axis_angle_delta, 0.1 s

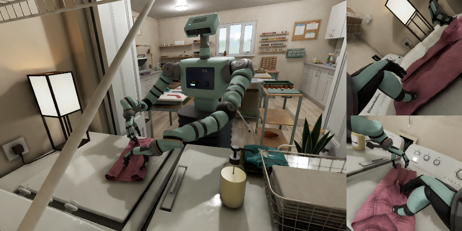R 491 -157 69, -8 43 -90, 94 35 8, 40, tips 13 13 104, 18 66 105, 4 65 105. L 649 -11 48, 24 -35 -91, -51 75 -42, 49, tips 13 -9 104, 18 -70 105, 3 -70 105. Base. Camera 1015 464 470, -76 -55 -35, -57 82 -6

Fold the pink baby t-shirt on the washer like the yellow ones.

right position: 0.1 -0.2 0.6; rotation: -0.95 -0.31 0.01 2.1; gripper: 4.0; thumb: 0.0 0.0 0.0; index: 0.0 0.0 0.0; middle: 0.0 0.0 0.0
left position: 0.0 0.1 0.6; rotation: 0.52 0.37 0.77 3.0; gripper: 4.9; thumb: 0.0 0.1 0.0; index: 0.0 0.0 0.0; middle: 0.0 -0.1 0.0
base: 0.0 0.0 0.0
